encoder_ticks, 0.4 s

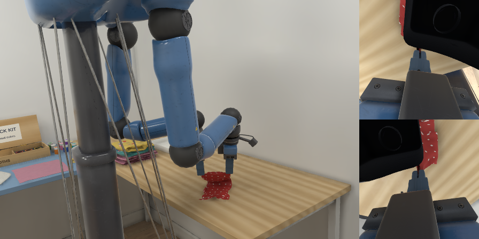R joints -31 -1 103 8 -95 -116, 392 6 893, 5 18 -98, 53 83 18, 2. L joints -44 -15 117 -11 -102 9, 296 65 890, 12 13 -98, -53 -83 -18, 2. Torso joints 777. Base. Camera -304 -1041 1368, 42 88 -20, 89 -44 -7
1697,2041,3225,2135,969,733,2,1552,1877,3377,1928,892,2147,2,777,0,0,2048

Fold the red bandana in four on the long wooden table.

1732,1988,3241,2166,1006,688,3,1471,1879,3343,1905,923,2227,4,777,0,0,2048
